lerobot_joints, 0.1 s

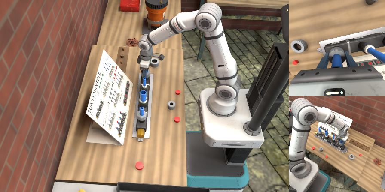R joints 23 20 116 0 44 168, 481 -181 99, 0 0 -100, 18 98 0, 51. Torso joints 429. Base. Camera 476 941 1276, 1 -63 -78, -100 -2 1
{"j1.pos": 23.1, "j2.pos": 20.3, "j3.pos": 115.7, "j4.pos": -0.2, "j5.pos": 44.1, "j6.pos": 167.6, "grip.pos": 46, "t1.pos": 429.4, "forward.pos": 0.0, "left.pos": 0.0, "turn_left.pos": 0.0}

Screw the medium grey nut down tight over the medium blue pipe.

{"j1.pos": 23.2, "j2.pos": 20.2, "j3.pos": 115.8, "j4.pos": -0.3, "j5.pos": 44.0, "j6.pos": 168.6, "grip.pos": 42, "t1.pos": 429.5, "forward.pos": 0.2, "left.pos": 0.0, "turn_left.pos": 0.0}
